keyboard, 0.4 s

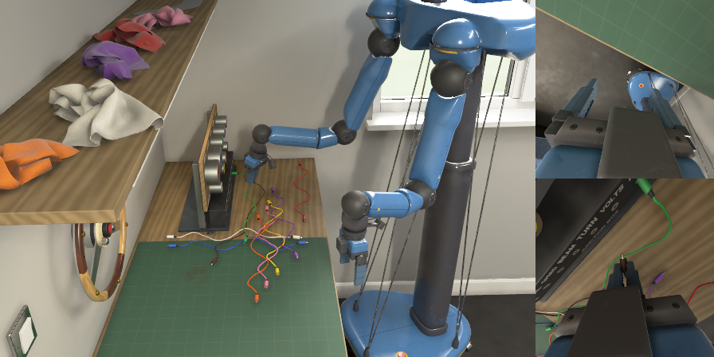R -100 1030 1887, -23 96 15, 55 0 83, 11. L 213 976 1224, 0 100 0, -26 0 96, 94. Base. Camera 1958, -2 48 88, 100 3 0

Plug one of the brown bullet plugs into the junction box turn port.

R> a26 f14 w5 q27 x11
